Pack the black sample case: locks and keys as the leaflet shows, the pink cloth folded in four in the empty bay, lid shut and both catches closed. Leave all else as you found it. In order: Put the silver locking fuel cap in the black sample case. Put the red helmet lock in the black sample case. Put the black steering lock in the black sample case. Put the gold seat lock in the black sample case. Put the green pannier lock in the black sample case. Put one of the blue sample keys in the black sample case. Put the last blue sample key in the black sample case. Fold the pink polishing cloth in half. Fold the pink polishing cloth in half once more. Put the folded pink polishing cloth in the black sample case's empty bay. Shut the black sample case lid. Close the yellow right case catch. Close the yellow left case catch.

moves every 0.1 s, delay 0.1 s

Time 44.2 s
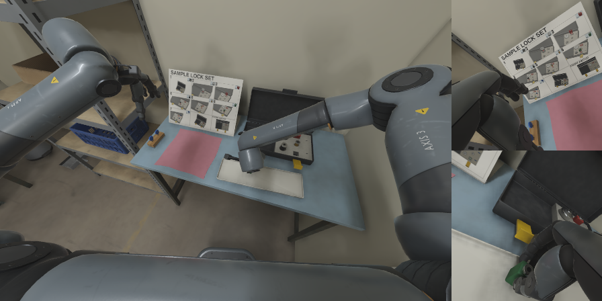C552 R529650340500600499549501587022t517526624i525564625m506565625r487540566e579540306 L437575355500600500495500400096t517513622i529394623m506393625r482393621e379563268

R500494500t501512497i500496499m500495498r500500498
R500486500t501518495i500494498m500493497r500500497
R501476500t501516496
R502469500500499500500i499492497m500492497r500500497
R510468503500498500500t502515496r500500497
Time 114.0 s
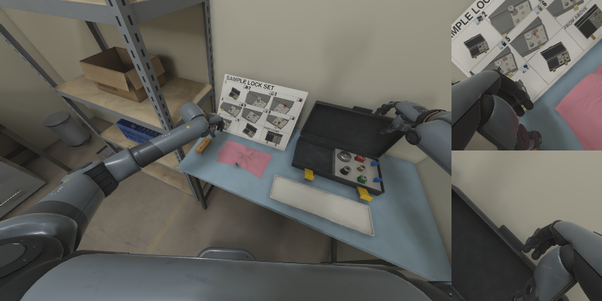C552 R656598364513591540523458588065t517506624i527588625m506587625r487540567e626572237 L490636383505600508443509418034t517478623i526428625m506428625r485428621e413591293

R516490518504511501500
R512492513503509500500
R508495508502506500500
R503498504
hold
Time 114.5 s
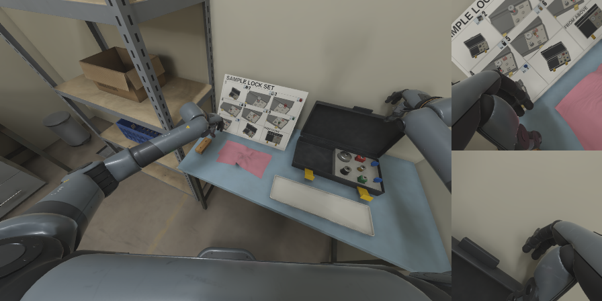C552 R663594372519589542538454580065t517506624i527588625m506587625r487540567e623577246 L490636383505600508443509418034t517478623i526428625m506428625r485428621e414591292

hold
hold
hold
R496498492 Lt500495500i499506500m500506500r501506500
R492498484t500502500i500497500m500497500 Lt500489500i499511500m500511500r501511500
R486499479t500508500i499491500m500492500 Lt500488500i499513500m500512500r501512500
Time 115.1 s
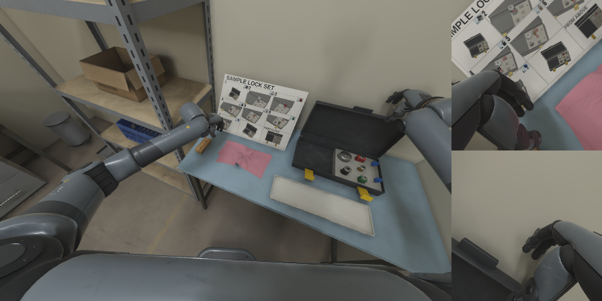C552 R661594368519589542538454580064t517506624i527587625m506587625r487540567e624577241 L490636383505600507443509418024t517474623i525433625m506433625r486433621e414591292

R479501478499499500500t500512500i499488500m500488500 Lt500491500i499506500m500505500r500505500
R467508483497498501500t500511500i499488500m500488500 Lt500497500i500504500m500504500r500504500
R456515491496497502500t500510500i499488500m500488500 Lt500501500m500501500
R451518495495496502500t500509500i499488500m500488500 Lt501494498i499506498m500504499
R450518495495495502500t500510500i499488500m500487500e498505494 Lt500499500i500501500m500501500
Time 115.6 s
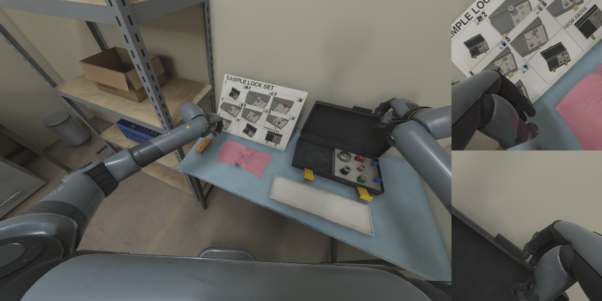C552 R642599361516591538535458584030t517522624i525569625m506569625r487540567e622581233 L490636383505600507443509418008t517466623i524442625m506441625r486441621e414591292

R450518494495495502500t500510500m500492500 Lt500495499i500503499m500502499
R451518494495496502500t500511500i499494500m500494500 Lt501490497i500505498m500503499
R451518494495496502500t500503499i500497499m500497499 Lt500501501i500499500m500500501
R451518495495496501500t501512496i499491498m500491497r500500498 Lm500499501
R451519495494496501500t500501500i500499500m500499500r500501500
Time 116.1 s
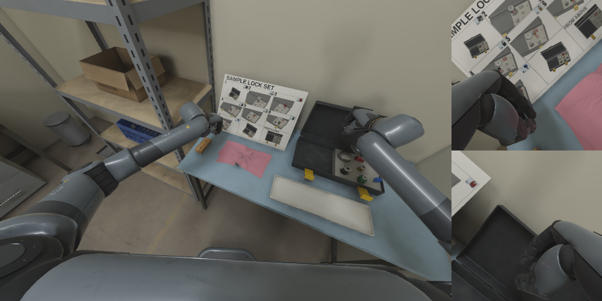C552 R612610357511595530529468590002t517537622i524556624m506555623r487540566e620586232 L490636383505600507443509418004t517463623i524443624m506442625r486441621e414591293

R450519495494495502500t501510497i500496499m500496498r500500499e496508508
R451518494495495502500t499496502i500503501m500503501r500500501e495508509
R451517494495496502500t500498501e493511510 Li500499500
R451518495495496502500e491513513
R451519496495496502500e490514514
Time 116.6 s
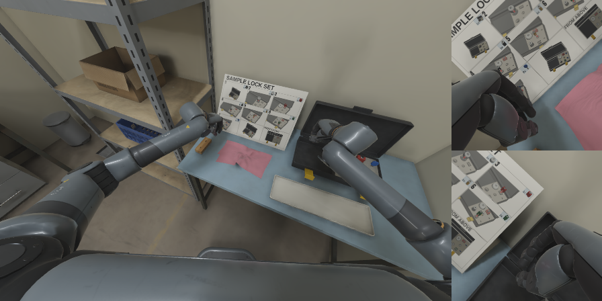C552 R588619354506597522523477595005t517536623i524558625m506558624r487540567e616592238 L490636383505600508443509418006t517464624i524442624m506442625r486441621e414591293

R452522497495496502500 L504503498499501500500
R455524499494496502500 L508506497499502501500
R458529502493496502500 L513510495499502501500
R459533504492496502500 L518513493499503501500
R461534505492497502500 L523518492498504502500
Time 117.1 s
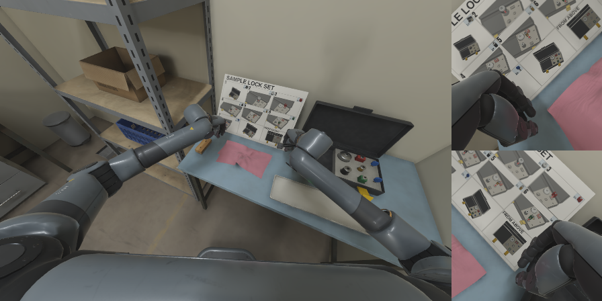C552 R563634354502599510516490598006t517536623i524558625m506558624r487540567e607601249 L495640381504600506440507420006t517464624i525442624m506442625r486441621e417592293

R462533505493497501500 L526519491497504502500
R467529505494498501500 L524518490497504502500
R474525505496498501500 L520515492498503501500
R482520505 L515511494499503501500
R489514504 L510507496
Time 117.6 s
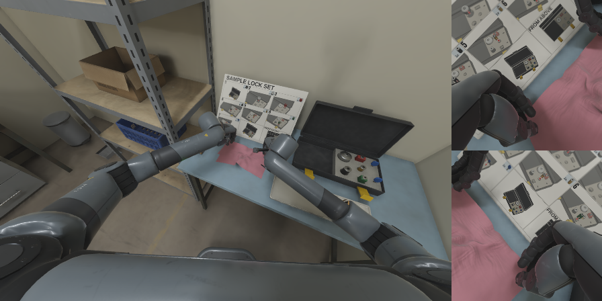C552 R546649356500600501512499599006t517536623i524558625m506558624r487540567e596607257 L507649377501600501435501424006t517464624i525442624m506442625r486441621e426595295

R495507502e498500504 L506503498
L501501499
hold
hold
R500504499 L500504500
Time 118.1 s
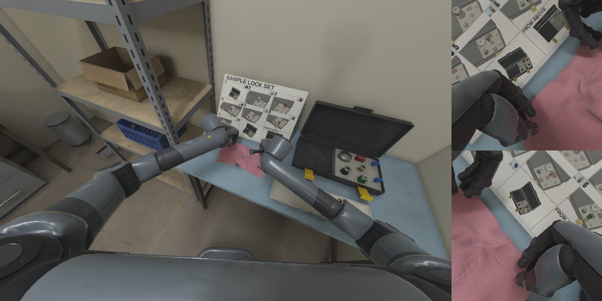C552 R545651357500600501512499599006t517536623i524558625m506558624r487540567e596607258 L508650376501600501435501424006t517464624i525442624m506442625r486441621e427595295

R500508499 L500509500
R500511499 L500512500
R500512500 L500512500
R500511500 L500511500
R500509500 L500509500
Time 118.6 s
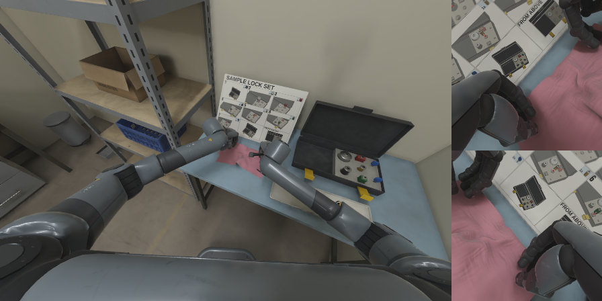C552 R545657357500600501512499599006t517536623i524558625m506558624r487540567e595608257 L508656376501600501435501424006t517464624i525442624m506442625r486441621e428597294

R500506500 L499506500
R500504500 L500504499
hold
R500503500499500500500 L500504500
hold
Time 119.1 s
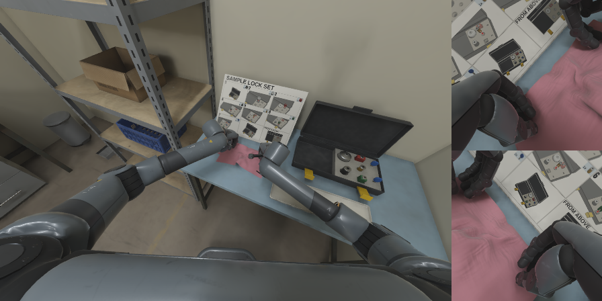C552 R545658357500600501512499599005t517536623i524558625m506558624r487540567e595609258 L508657377501600502435502424006t517464624i525442624m506442625r486441621e429597295

hold
R501503501t499499501 L500503501
R502502503i500501500 L500502503t500501500m500499500
R504502505 L501502506i500500501
R505502506t500499500 L502502508
R506503507 L502502508
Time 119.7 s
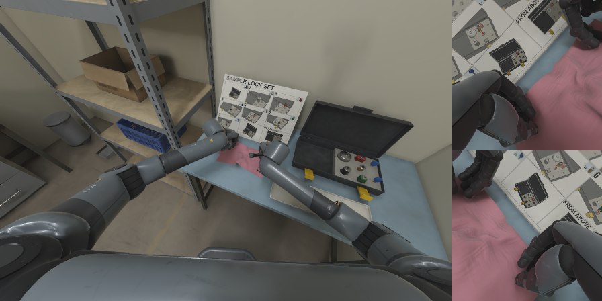C552 R546657358500600501512499599007t516535624i525558625m506558624r487540567e595608259 L509657378501600501435502424007t517465624i524442625m506442625r486441621e431596296

R506503507 L501502509i500499500
R506502507 L501502509
R506502507t500501500 L502502509t500499499
R504502505 L501502506
Li500498500
